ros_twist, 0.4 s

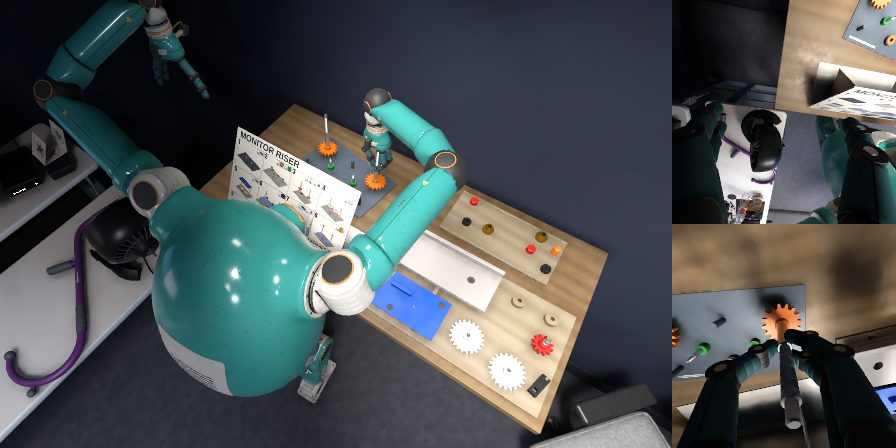R 527 -88 960, 0 -5 -100, -29 -96 5, 3, tips 0 -13 145, 12 9 147, -12 5 146. L 332 410 1216, -1 -1 -100, 0 -100 1, 126, tips 0 75 145, 12 -74 147, -12 -74 147. Base. Camera -222 -386 1876, 46 28 -84, 48 -88 -3

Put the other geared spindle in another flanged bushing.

right_twist: {linear: {x: 0.000, y: 0.000, z: -0.008}, angular: {x: 0.00, y: 0.00, z: 0.00}}
right_gripper: {position: 0.000}
right_thumb: {thumb_x: 0.000, thumb_y: 0.023, thumb_z: -0.015}
right_index: {index_x: 0.000, index_y: -0.018, index_z: -0.013}
right_middle: {middle_x: 0.000, middle_y: -0.017, middle_z: -0.009}
left_twist: {linear: {x: 0.000, y: 0.000, z: 0.000}, angular: {x: 0.00, y: 0.00, z: 0.00}}
left_gripper: {position: 0.126}
left_thumb: {thumb_x: 0.000, thumb_y: 0.000, thumb_z: 0.000}
left_index: {index_x: 0.000, index_y: 0.000, index_z: 0.000}
left_middle: {middle_x: 0.000, middle_y: 0.000, middle_z: 0.000}
cmd_vel: {linear: {x: 0.000, y: 0.000}, angular: {z: 0.000}}
